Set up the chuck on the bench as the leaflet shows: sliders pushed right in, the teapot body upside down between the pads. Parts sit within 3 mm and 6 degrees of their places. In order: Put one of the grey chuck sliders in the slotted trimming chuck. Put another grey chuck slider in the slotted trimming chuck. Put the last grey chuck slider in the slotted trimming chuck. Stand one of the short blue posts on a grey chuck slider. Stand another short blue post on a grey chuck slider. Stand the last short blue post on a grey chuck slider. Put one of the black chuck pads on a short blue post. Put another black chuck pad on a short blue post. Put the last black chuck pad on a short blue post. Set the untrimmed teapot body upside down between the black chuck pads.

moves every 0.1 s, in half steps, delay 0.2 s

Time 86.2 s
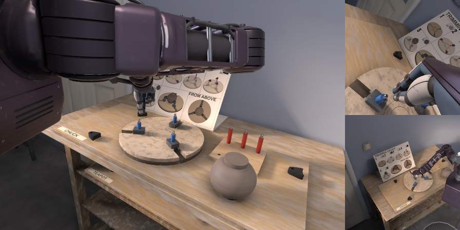C523 R477569416501600500500500600000t512534605i519539605m506542605r492534554l483533548e537511364

Rr500500499
Rt501506498m500498499l500500499
R505500497t501505498m500499499
R527498490500502500500t501496500i502509502m500507501
R555498479500506500500t501482501i502522502m501521501r500500502l500500501
R586498467500510500500t501474500i502529501m500528500
R606500459500512500500t500477499i500523499m499522499
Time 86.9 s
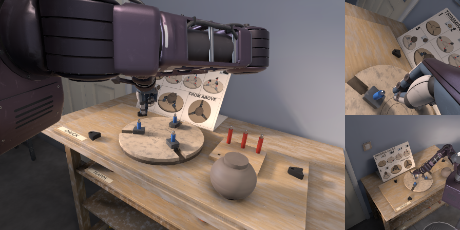C523 R482569414501600500501500600006t513529605i521547607m506550606r492534553l482533548e540511359

R617498457500512500500t500487499i499515498m499512499r500500501l500500502
R617498457500512500500
R616498460500514500500l500500501
R616498460500514500500
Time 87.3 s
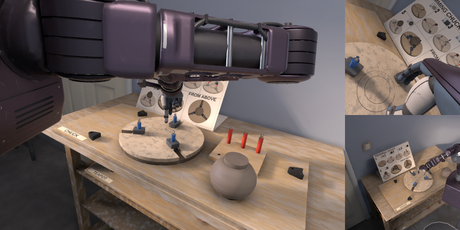C523 R502569407500600500509500600050t513508604i521570606m505571605r492534555l482533550e548510342

R615498458500514500500
R617498457500514500500
R618500459500514500500
R616498460499512498500
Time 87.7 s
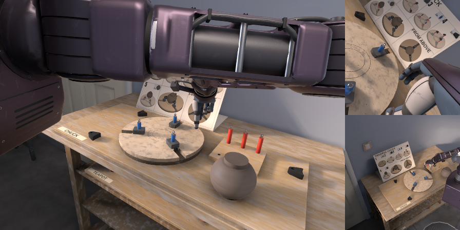C523 R526569399500600500518500598053t513507604i520572605m505572605r492534555l482533550e551508319

R616498460499512498500
R618498459500512500500
R618498459500514500500
R616502460499514498500
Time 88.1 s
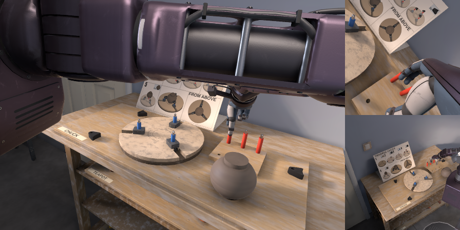C523 R551569390500600500527500596053t513507604i520572605m505572605r492534555l482533550e550507304

R613518462501512497500
R609536462500512500500
R602548464500512500500
R597552467499512498500
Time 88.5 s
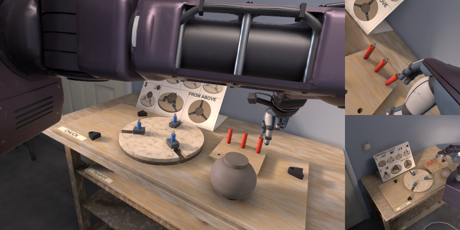C523 R574571382500600501535500594053t513507604i520572605m505572605r492534555l482533550e548506299

R580546473501508497500
R555532482501506497500
R527516490
hold
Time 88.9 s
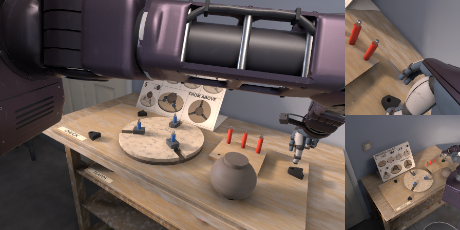C523 R593581375499600501542500591053t513507604i520572605m505572605r492534555l482533550e550507304

hold
hold
hold
R497522502498504501500t500506500i500495500m500495500
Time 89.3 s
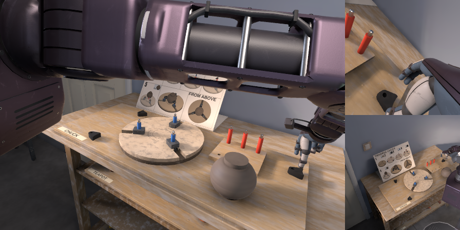C523 R595582374500600501543499590053t513507604i520572605m505572605r492534555l482533550e550508306

R495546503498508501500
R497554502t500506500i500495500m500495500
R497548502t500504500i500495500m500495500
R497528499499502498500t500504500i500495500m500495500
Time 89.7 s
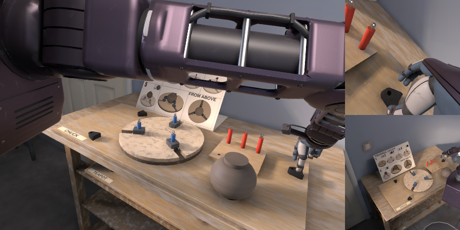C523 R595588375499600500545500589044t513511604i520568605m505568605r492534555l482533550e550509308

Rt500504500i500495500m500495500
Rt500504500i500495500m500495500
Rt500504500i500495500m500495500
Rt500504500i500495500m500495500
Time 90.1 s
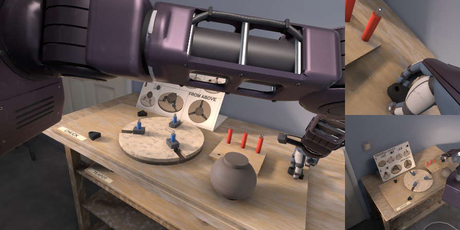C523 R595593375500600500546500589033t513516604i520562605m505562605r492534555l482533550e551511312

Rt500504500i500495500m500495500
Rt500499500i500495500m500501500
Ri500495500m500501500
Ri500495500
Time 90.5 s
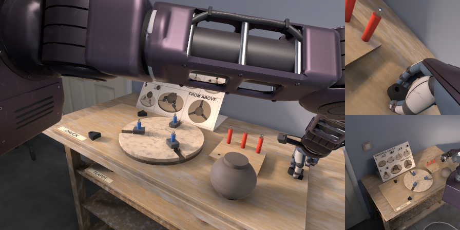C523 R595593375500600500546500589026t513518605i520556605m505558606r492534555l482533550e551511312

Ri500495500
Ri500494500
R496494500t500505499i499499499m500498499
R496488500t500509499i499499499m500496499r500500498l500500498
